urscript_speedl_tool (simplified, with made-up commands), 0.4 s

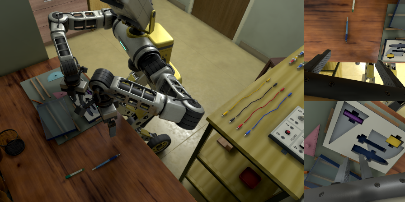R -281 852 677, 1 100 0, 98 -1 -18, 23. L -104 682 450, 0 100 0, -47 0 88, 110. Base. Camera 1586, 7 77 63, 100 -9 0

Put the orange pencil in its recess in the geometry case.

right: speedl(in_tool([-0.024, -0.159, -0.001, 0.00, 0.00, 1.28]), a=5)
right: rq_move(202)
left: speedl(in_tool([0.000, 0.000, 0.000, 0.00, 0.00, 0.00]), a=5)
left: rq_move(0)
set_base([0.000, 0.000, 0.000])
